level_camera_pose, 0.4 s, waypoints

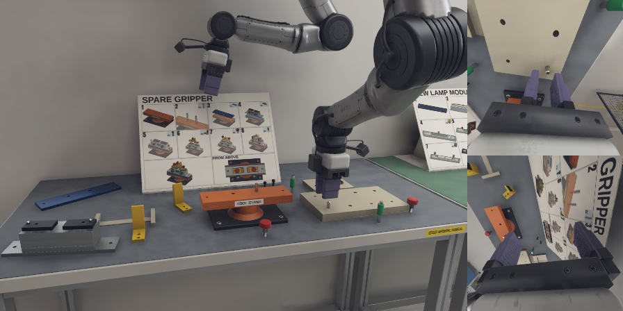R -72 99 1013, -22 97 -5, -21 0 98, 94. L 230 325 798, 0 100 0, 23 0 -97, 24. Base. Camera 392, 0 28 96, 100 0 0
R482525503478597495479500598094 L557581450500600500523500403024 B500500500

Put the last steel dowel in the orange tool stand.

L557588449500600500523500403024
